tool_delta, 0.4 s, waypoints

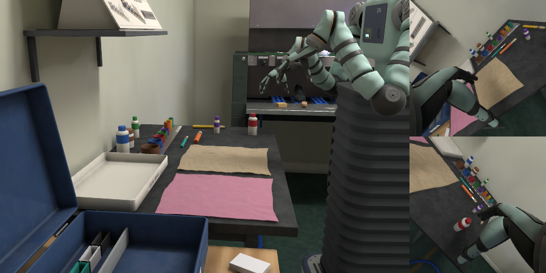R 281 237 1527, 0 100 0, -100 0 2, 81, tips 13 -10 103, 18 89 104, 3 90 105. L 288 154 1235, 0 100 0, 100 0 -2, 81, tips 13 10 103, 18 -89 104, 3 -90 105. Base. Camera 413, 0 26 96, 100 0 0

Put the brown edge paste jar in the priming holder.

R500502501500500500500 L500498501500500500500 B565510623
